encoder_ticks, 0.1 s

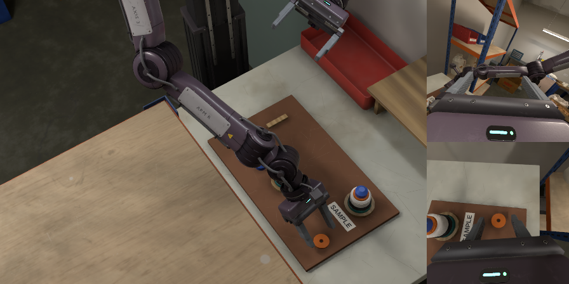R joints 30 8 -49 51 -12 -34 -139, 619 -33 50, 53 19 -82, 33 -94 0, 60. L joints -38 0 20 136 -76 5 -149, 316 58 379, 48 -88 -7, -82 -47 31, 110. Torso joints 905. Base. Camera 1231 -412 1429, -57 15 -81, 38 92 -10
2391,2136,1487,2629,1913,1658,471,60,1620,2048,2275,3598,1182,2109,352,110,905,0,0,2048

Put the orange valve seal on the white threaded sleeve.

2395,2131,1485,2614,1916,1666,470,60,1621,2048,2275,3597,1182,2109,353,110,905,0,0,2048
